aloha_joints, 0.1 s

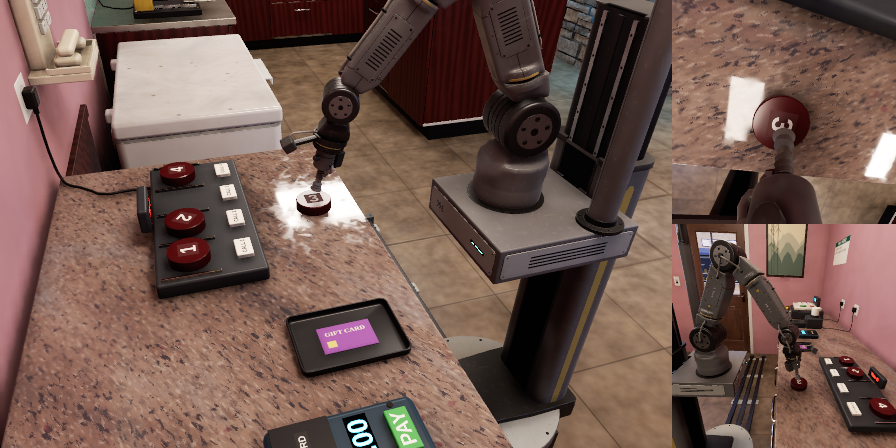R joints 6 16 -8 129 5 21 136, 454 -94 43, 24 -6 -97, 43 -89 16, 40. Torso joints 500. Base. Camera 709 849 618, -25 -79 -56, -95 30 1
[0.108, 0.276, -0.133, 2.250, 0.086, 0.371, 2.370, 1.00, 0.500, 0.000, 0.000, 0.000]

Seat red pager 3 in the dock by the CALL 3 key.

[0.116, 0.359, -0.130, 2.165, 0.096, 0.486, 2.362, 0.00, 0.500, 0.000, 0.000, 0.000]
